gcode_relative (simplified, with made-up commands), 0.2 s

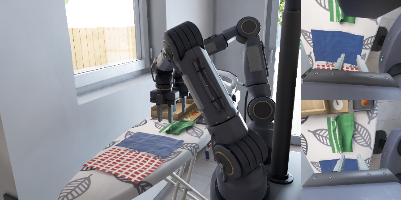R 405 -161 1038, 0 -1 -100, -100 -1 0, 37. L 406 -26 1036, 0 0 -100, -100 1 0, 37. Base. Camera -66 877 1399, 49 -83 -26, -86 -50 -5

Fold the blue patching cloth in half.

T1 G91 G1 X-11.6 Y30.3 Z-13.0 A0.1 B-0.4 C-0.5 S36.8
T2 G91 G1 X-9.2 Y29.7 Z-12.8 A0.0 B0.3 C-0.8 S36.8
